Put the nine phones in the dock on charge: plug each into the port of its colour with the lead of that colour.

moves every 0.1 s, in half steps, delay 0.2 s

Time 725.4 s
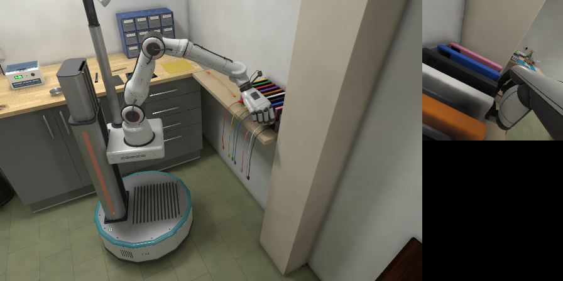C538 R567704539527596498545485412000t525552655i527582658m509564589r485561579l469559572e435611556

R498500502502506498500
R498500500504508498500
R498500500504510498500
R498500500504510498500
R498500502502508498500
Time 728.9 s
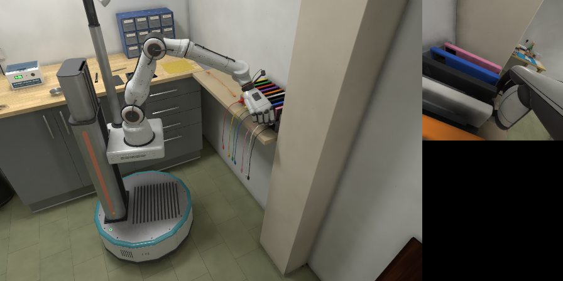C538 R567705539524597504542494409001t528550657i526580656m509564589r485561579l469559572e437612555

hold
hold
hold
Rt500511495
hold
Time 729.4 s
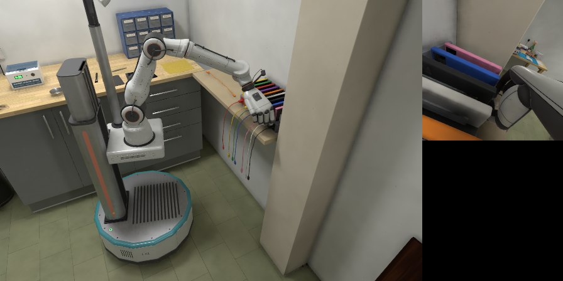C538 R567704539524597505542495409001t528551656i526581657m509564589r485561579l469559572e436612555

hold
hold
hold
hold
hold
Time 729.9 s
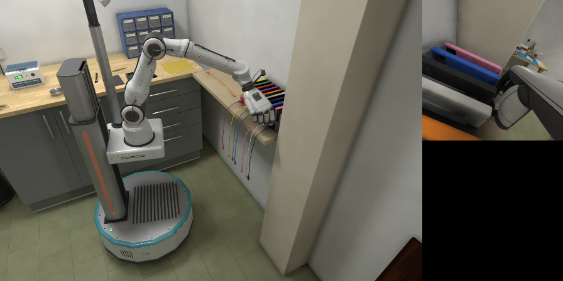C538 R567704539524597505542495409001t528551656i526581657m509564589r485561579l469559572e436612555

R498498500500496500500
R498498500498494502500
R498498498498492504500t499510495
R500498498498490504500
R500496498498490502500
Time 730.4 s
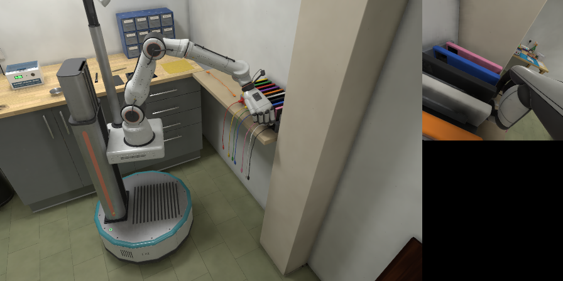C538 R567705539522597505545495411001t528551656i526581658m509564589r485561579l469559572e436611555

R498496498498492502500t499509495
hold
hold
R498498500
hold
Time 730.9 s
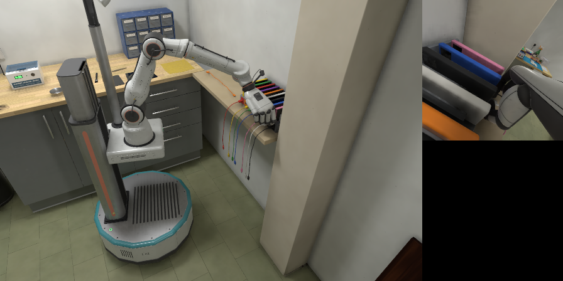C538 R567704539520598505551495414001t527551656i525582658m509564589r485561579l469559572e436611554

hold
hold
hold
hold
R496496498
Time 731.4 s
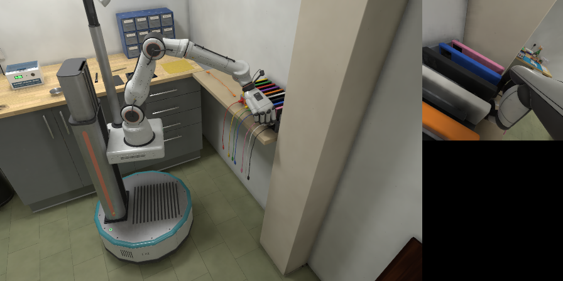C538 R567704539520598505551495414001t527551656i525582658m509564589r485561579l469559572e436611554

R494494497
R488488495t499510495i502491495
R481484491
R473474486500502502500
R462466481
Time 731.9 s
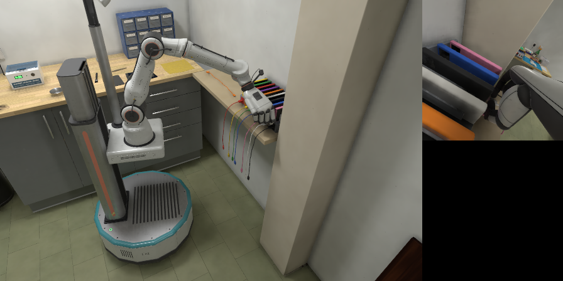C538 R565703539520598505551494414001t526551656i526582658m509564589r485561579l469559572e435611554

R452454478498504502500
R444448474498504502500
R438440475498504504500
R438432477498504504500
R443422489498500504500
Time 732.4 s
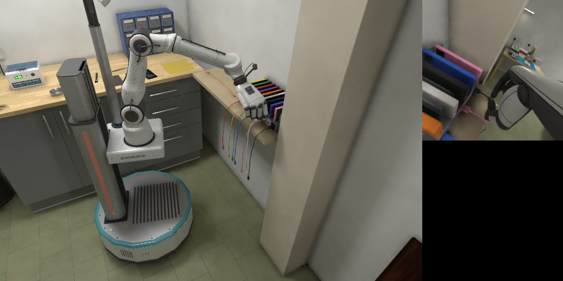C538 R554692533519598504548494413001t525551656i526582658m509564589r485561579l469559572e423607553

R448414502498494504500
R455406518498490504500
R460396529498488502500
R467390539500484502500
R472384546500480502500
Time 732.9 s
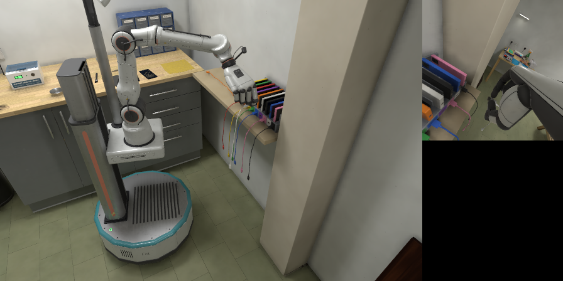C538 R540670532517599503552494415001t525551656i526582658m509564589r485561579l469559572e406604552

R474386548500480502500
R472384550500480502500
R472384550500480502500
R474384548502480502500
R476392550502480502500
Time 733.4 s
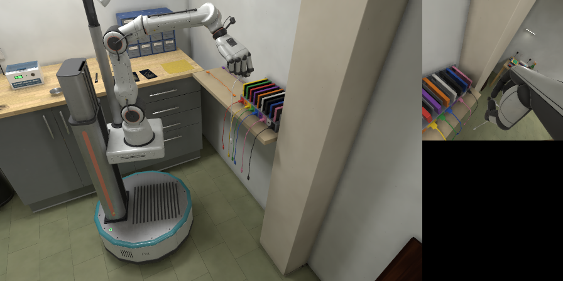C538 R531639544516599504565493424001t525551656i526582658m509564589r485561579l469559572e397603552

R478400550502480502500
R484416551502480500500
R490432553502480500500
R496454554500480502500
R503470556500482502500
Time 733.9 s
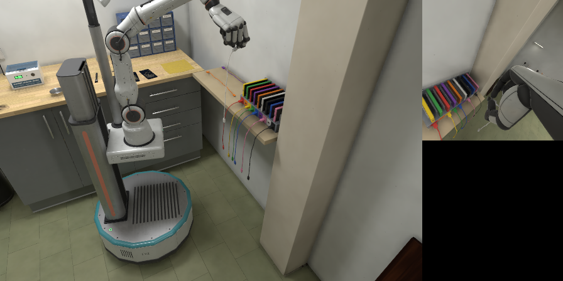C538 R525613558515599507577493437001t525551656i526582658m509564589r485561579l469559572e399603552

R507486558502482500500
R511496557502482500500
R511498555502482500500
R511498555502482500500
R511500557502482500500
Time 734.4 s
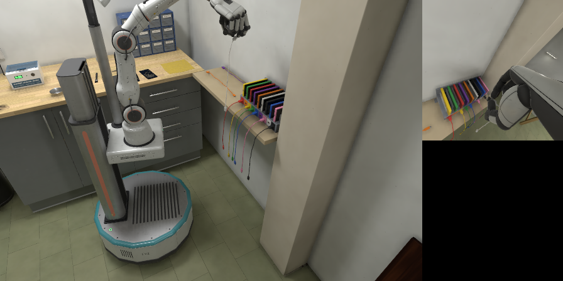C538 R526608573512599509587493451001t525551656i526582658m509564589r485561579l469559572e404604554

R511500555502484500500
R513500557502484500500
R513498555502482498500
R511500555502482498500
R509498555502484500500
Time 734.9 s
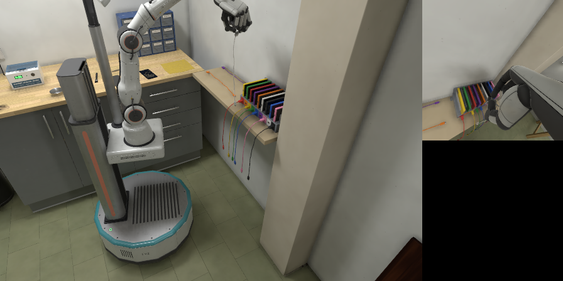C538 R529608589510599511594494465001t525551656i526582658m509564589r485561579l469559572e410604556

R511498555502484500500
R510498553502482500500
R510500553502482500500
R511498555502484498500
R511500555502484500500
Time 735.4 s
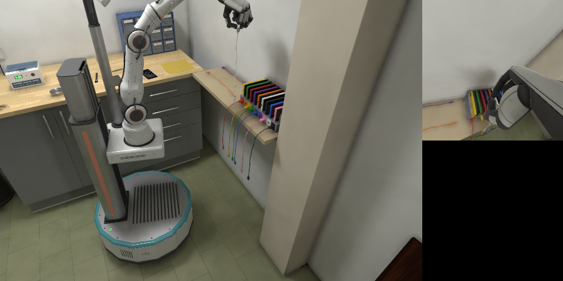C538 R532608605508599512598494481001t525551656i526582658m509564589r485561579l469559572e416605560

R511498555502482500500
R510498553502482500500
R509498555502484500500
R511498555502484498500
R513500555502482498500
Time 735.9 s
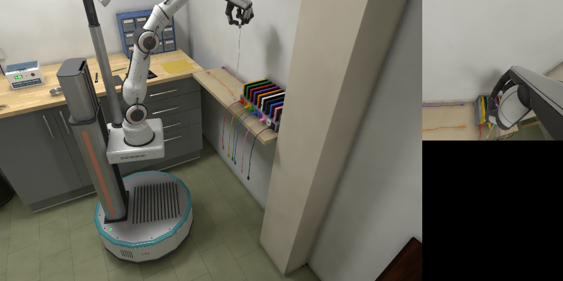C538 R535608620506599514600495496001t525551656i526582658m509564589r485561579l469559572e425608566

R510498549502484500500
R508498544502486500500
R507498536502488500500
R504498528502490500500t499510495
R503498518
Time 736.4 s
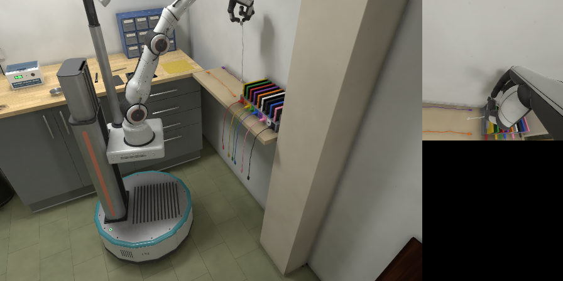C538 R538608635504599514599494511001t525551656i526582658m509564589r485561579l469559572e435614574

R499496510502496500500
R498496502
hold
hold
hold
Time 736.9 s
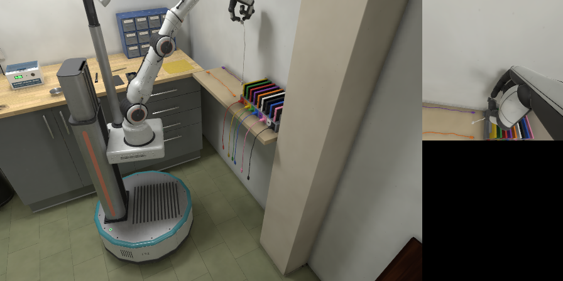C538 R538608639504599515599494515001t523551656i526582658m509564589r485561579l469559572e441618578

hold
hold
hold
hold
hold
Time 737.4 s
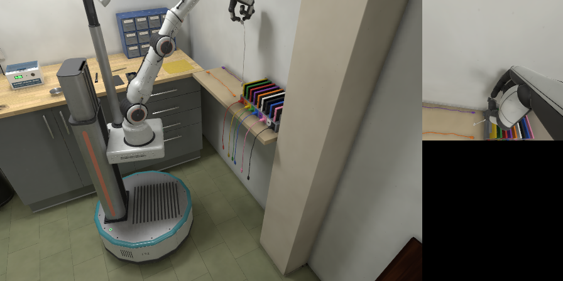C538 R538608639504599515599494515001t523551656i526582658m509564589r485561579l469559572e441618578

hold
hold
hold
R498496494
hold
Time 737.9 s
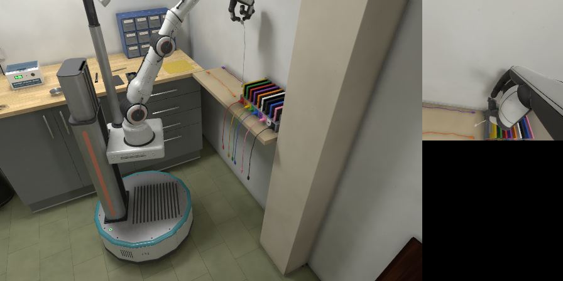C538 R538608639504599515599494515001t523551656i526582658m509564589r485561579l469559572e441618578

hold
hold
hold
Rt502510495
hold
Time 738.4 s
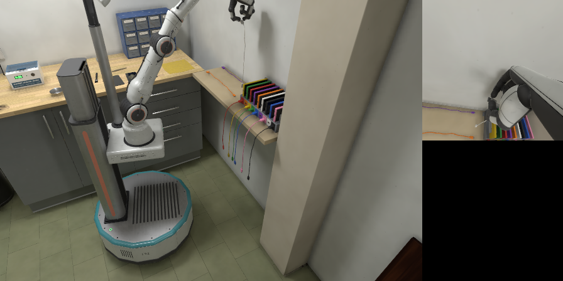C538 R538608638504599515599494515001t523551656i526582658m509564589r485561579l469559572e441618578

R498500498
R498502498
R498506498
R500512500500498500500
R500520502
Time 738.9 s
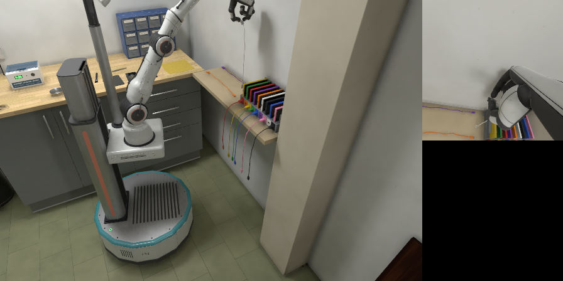C538 R539609639504599515599494515001t524551656i526582658m509564589r485561579l469559572e440617577

R502524502500498498500
R502526502500496498500
R502530502
R502532504502496500500
R498532506502494500500
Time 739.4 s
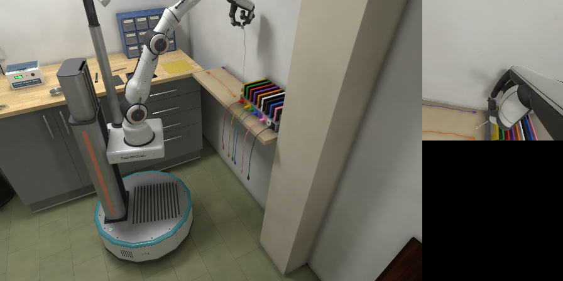C538 R539616640503599514598494518001t524551656i526582658m509564589r485561579l469559572e435614574

R495532508
R493534513500496498500
R491538517500494498500
R488542521500492500500
R484548527500492500500
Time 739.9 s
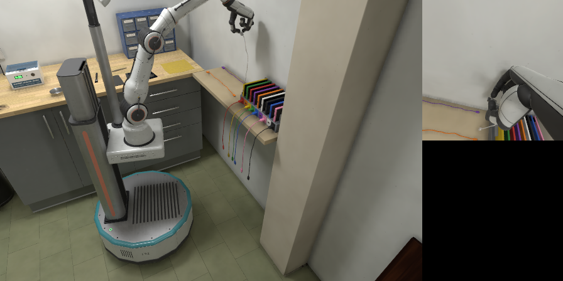C538 R539626643503599515597494523001t524551656i526582658m509564589r485561579l469559572e429611571

R481554536500492500500
R478560544502490500500
R476566552502488500500
R472570556500490500500
R469574563500490500500
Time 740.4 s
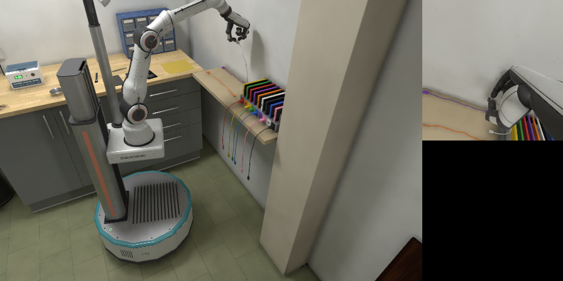C538 R534641653501599515595494531001t524551656i526582658m509564589r485561579l469559572e425609570

R467576569502492498500
R466578571502494498500
R462582575502494500500
R462580575
R462582577502496500500
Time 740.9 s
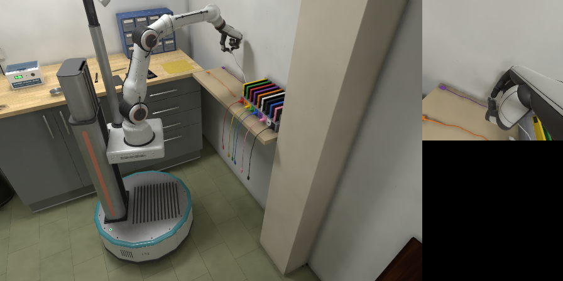C538 R526663672500599514592494539001t524551656i526582658m509564589r485561579l469559572e423609573

R462582579502496500500
R462582579502496500500
R462580577502496500500
R464576573502496500500
R466572569
